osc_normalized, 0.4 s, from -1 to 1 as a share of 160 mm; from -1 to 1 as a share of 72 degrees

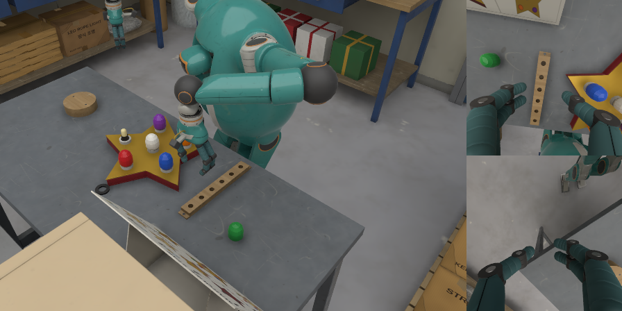R 319 -428 143, 0 1 -100, 15 99 1, 30, tips 0 -24 145, 12 23 146, -12 23 147. L 304 391 159, -1 0 -100, 50 -86 -1, 55, tips 0 37 145, 12 -36 147, -12 -36 147. Base. Camera 576 1220 948, -32 -68 -66, -91 41 1

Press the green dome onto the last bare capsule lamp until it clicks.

[0.000, 0.000, 0.000, 0.000, 0.000, 0.000, 0.52, 0.000, 0.000, 0.000, 0.000, 0.000, 0.000, 0.000, 0.000, 0.000, -0.194, 0.593, 0.001, -0.003, -0.001, 0.000, 0.12, 0.000, 0.000, 0.000, 0.000, 0.000, 0.000, 0.000, 0.000, 0.000, 0.000, 0.000, 0.000]
